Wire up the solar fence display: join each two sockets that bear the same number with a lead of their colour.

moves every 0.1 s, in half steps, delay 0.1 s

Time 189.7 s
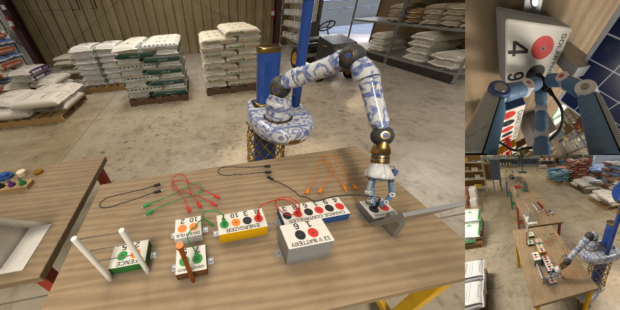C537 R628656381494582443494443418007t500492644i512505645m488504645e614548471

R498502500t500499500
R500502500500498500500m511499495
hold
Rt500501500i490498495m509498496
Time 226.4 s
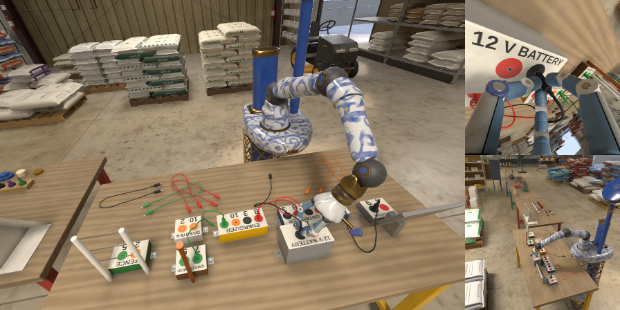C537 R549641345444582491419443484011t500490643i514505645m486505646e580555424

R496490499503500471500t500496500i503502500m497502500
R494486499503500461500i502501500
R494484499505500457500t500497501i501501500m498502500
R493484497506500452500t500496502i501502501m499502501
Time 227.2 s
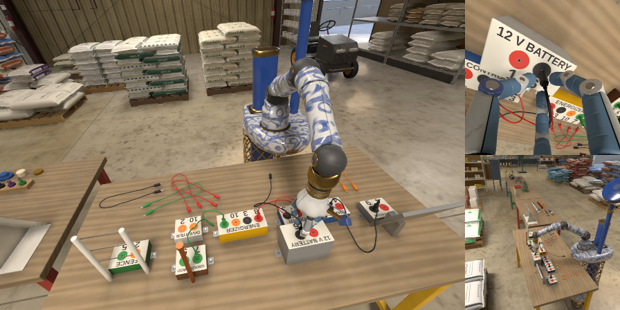C537 R548637345494600499402494482023t500481646i517510646m482510646e555547422

hold
hold
hold
R496502501t500503500i498499500m502499500
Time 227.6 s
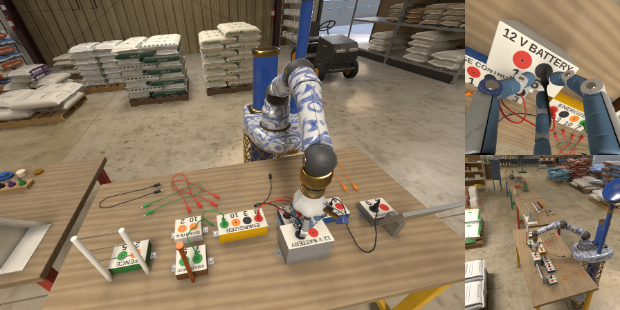C537 R548636345500600499402500482025t500479647i518510646m482510646e551547422

R496502501t500505500i496498500m504498500
Rt500505500m504498500
R498500500t500505500i496498500m504498500
Rt500505500i496498500m505498500
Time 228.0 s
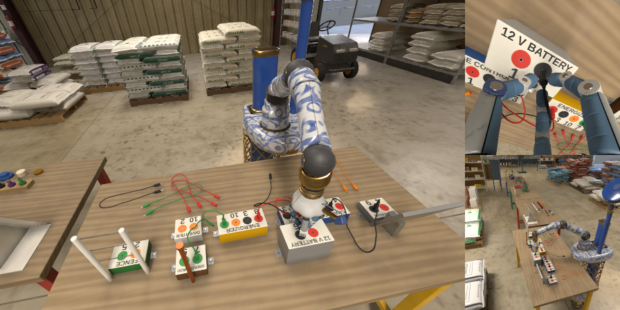C537 R547636345500600499402500482017t500484647i515509646m486508647e550547422

R500502500t500505500i496498500m505498500
R500508500t500505500i496498500m505497500
R500514500t500505500i496497500m505497500
R500518500t500505500i496497500m505497500
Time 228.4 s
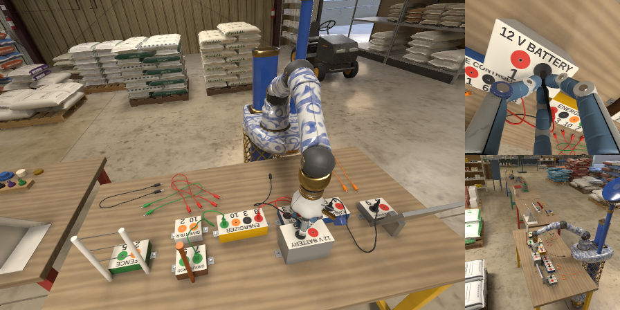C537 R547638345500600499402500482006t500491647i510506647m491505647e550547422

R500520500t500503499i496498498m505497498
R500526498t500507496i491495495m509495495
R500530498
hold
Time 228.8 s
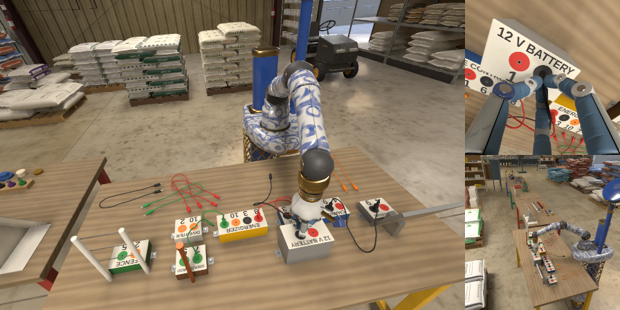C537 R547640345500600499402500482003t500492647i509505646m491504647e550548421

hold
R500506498
R500494498
R500492498
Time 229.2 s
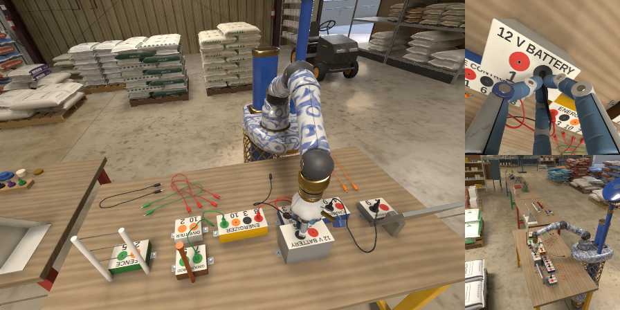C537 R547639345500600499402500482003t500492647i509505646m491504647e550548421

Rt500507497m510496495
Rt500508496i491495495m511495494
Rt500509496i490495495m512494494
R500500500t500510495i489494494m513494493
Ri488494493m514493492
Rt500511494i487493492m515493491
Rt500512493i486492491m516492490
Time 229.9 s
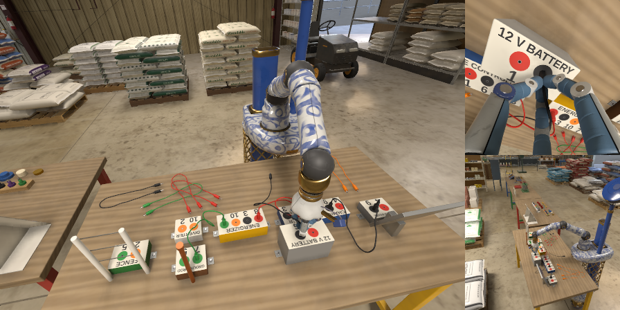C537 R547639345500600500402500482001t500493647i509504646m492504647e550548421

Ri485492491
R500498500t500508495i489494493m512494492
R500496500t500496499i500501498m501501497
Rt500487500i509506500m491506499
Rt500486500i511507500m489508500
R500498500i510506501m489507501
Ri505503501m495504501
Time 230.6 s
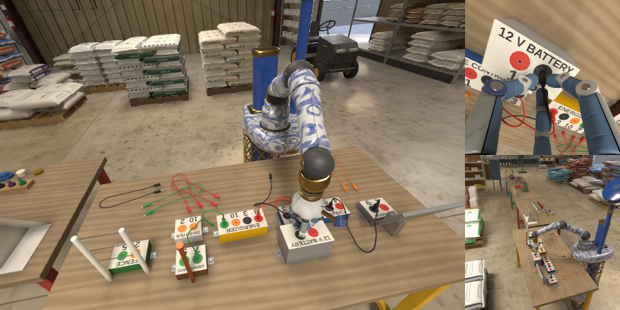C537 R547639345500600499402500482018t500482646i515508646m486508646e550548421

Rm498501500
hold
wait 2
R500492500
R500482500
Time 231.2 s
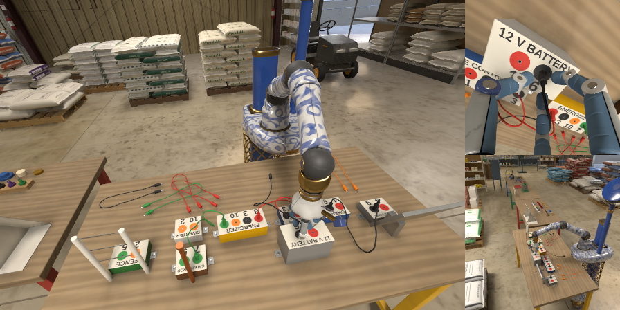C537 R547639345500600499402500482029t500478646i520511647m481511646e550548421

R498466500
R498452502
R498450514502498500500
R499458529504494501500
